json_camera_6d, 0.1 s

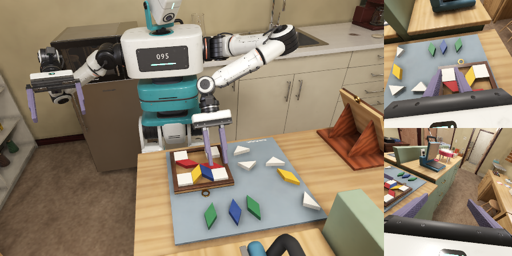R -421 -46 809, 38 81 -44, -90 20 -39, 128. L 88 111 854, 15 98 -9, -98 14 -11, 40. Base. Camera 669, -6 -82 -57
{"right": {"position": [-0.421, -0.046, 0.809], "rotation": [0.231, -0.543, -0.807, -0.897, 0.202, -0.393], "gripper": 0.128}, "left": {"position": [0.088, 0.111, 0.854], "rotation": [0.095, -0.100, -0.990, -0.984, 0.142, -0.109], "gripper": 0.040}, "base": [0.000, 0.000, 0.000]}

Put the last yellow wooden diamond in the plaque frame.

{"right": {"position": [-0.421, -0.046, 0.809], "rotation": [0.232, -0.543, -0.807, -0.898, 0.201, -0.393], "gripper": 0.128}, "left": {"position": [0.133, 0.105, 0.845], "rotation": [0.115, -0.085, -0.990, -0.980, 0.155, -0.127], "gripper": 0.048}, "base": [0.000, 0.000, 0.000]}
